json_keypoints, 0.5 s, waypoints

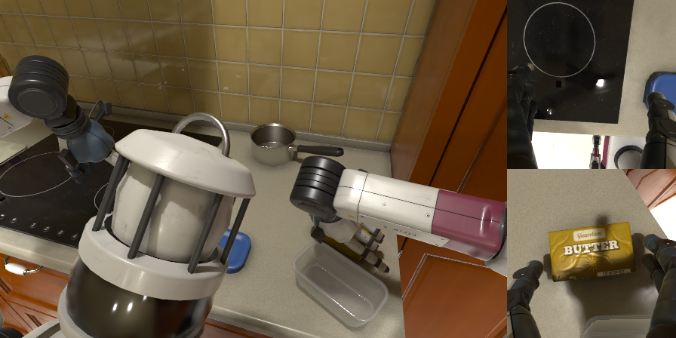R 627 -194 947, 47 -25 -85, -45 -89 1, 114, tips 0 -67 145, 23 65 147, 0 65 147, -23 101 130. L 559 290 1040, 30 0 -95, 0 -100 0, 126, tips 0 76 145, 23 -74 147, 0 -74 147, -23 -74 147. Camera 166 -148 1436, 76 24 -60, 29 -96 -2
{"right": {"points": [571.2, -164.2, 1048.3, 657.9, -134.6, 945.8, 597.1, -254.2, 947.6], "thumb": [0.0, -66.7, 145.0], "index": [23.0, 64.8, 146.8], "middle": [0.0, 65.2, 146.5], "ring": [-23.0, 101.3, 130.4]}, "left": {"points": [523.5, 289.5, 1154.8, 559.4, 216.8, 1040.1, 559.0, 362.9, 1040.4], "thumb": [0.0, 75.7, 144.9], "index": [23.0, -74.1, 146.5], "middle": [0.0, -74.1, 146.5], "ring": [-23.0, -74.1, 146.5]}}

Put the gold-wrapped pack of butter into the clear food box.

{"right": {"points": [584.0, -171.6, 1054.2, 658.0, -135.0, 944.1, 598.2, -255.9, 946.3], "thumb": [0.0, -66.9, 145.0], "index": [23.0, 64.5, 147.3], "middle": [0.0, 65.2, 146.3], "ring": [-23.0, 103.5, 128.1]}, "left": {"points": [523.4, 289.6, 1154.9, 559.4, 216.8, 1040.2, 559.0, 362.9, 1040.5]}}
